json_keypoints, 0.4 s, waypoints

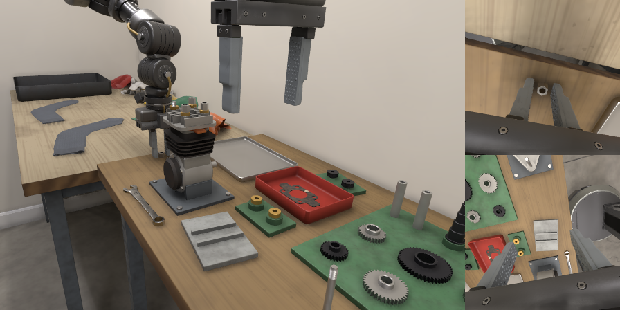R 444 -298 266, 0 0 -100, -100 -6 0, 76. L 482 212 15, 0 0 -100, 100 7 0, 26. Base. Camera 235 -590 339, 47 80 -37, 87 -49 3
{"right": {"points": [444.0, -297.7, 386.3, 491.7, -294.8, 266.3, 396.3, -300.5, 266.3]}, "left": {"points": [482.3, 212.4, 135.4, 505.1, 213.6, 15.4, 459.6, 210.5, 15.4]}, "base": [0.0, 0.0, 0.000]}

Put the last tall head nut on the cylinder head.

{"right": {"points": [443.7, -297.9, 386.2, 491.6, -295.1, 266.3, 396.1, -300.6, 266.2]}, "left": {"points": [482.0, 211.8, 135.1, 492.1, 212.1, 15.1, 472.1, 210.8, 15.1]}, "base": [-0.1, 0.0, 0.000]}
